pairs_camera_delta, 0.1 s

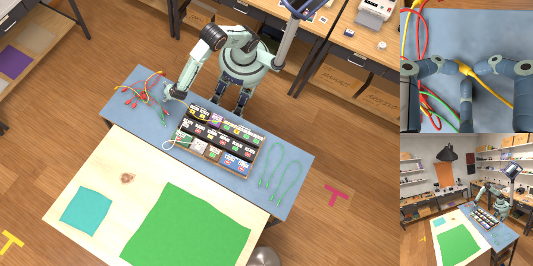R -193 -250 1846, -33 -14 93, 45 85 29, 24, tips 0 -20 132, 17 10 133, -17 10 133. Base. Camera 1626, 2 -38 -92

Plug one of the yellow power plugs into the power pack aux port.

position x=-1 y=+3 z=+9 rotation rx=+0.0 ry=-0.1 rz=+0.0 grip=+1 thumb thumb_x=+0 thumb_y=+0 thumb_z=+0 index index_x=+0 index_y=+0 index_z=+0 middle middle_x=+0 middle_y=+0 middle_z=+0 | base forward=+0 left=+0 turn_left=+0.0
